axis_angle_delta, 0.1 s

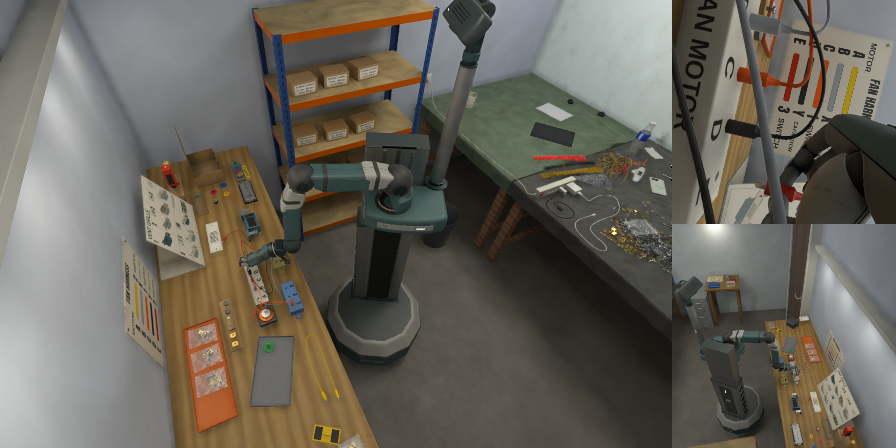R 172 -612 87, -37 -80 -47, 84 -51 21, 2, tips 18 33 107, 19 56 108, 6 45 63. Base. Camera 1029 -130 1311, -66 -6 -75, -9 100 0

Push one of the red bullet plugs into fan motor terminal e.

position: 0.0 0.0 -0.7; rotation: 0.63 -0.73 -0.27 0.2; gripper: 0.0; thumb: 0.0 0.7 -0.4; index: 0.1 -0.7 -0.3; middle: 0.0 0.0 0.0
base: 0.0 0.0 0.0
